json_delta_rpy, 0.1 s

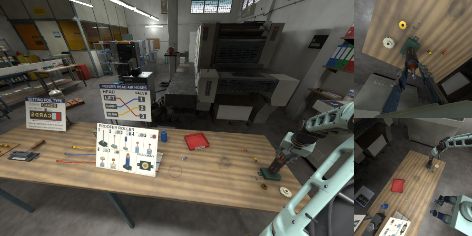R 491 -392 183, 27 -22 -94, 65 76 1, 35. Base. Camera 8 145 730, 82 9 -56, 11 -99 0

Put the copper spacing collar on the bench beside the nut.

{"arm": {"position": {"x": 0.1, "y": 0.0, "z": -0.5}, "grip": 0.00}}
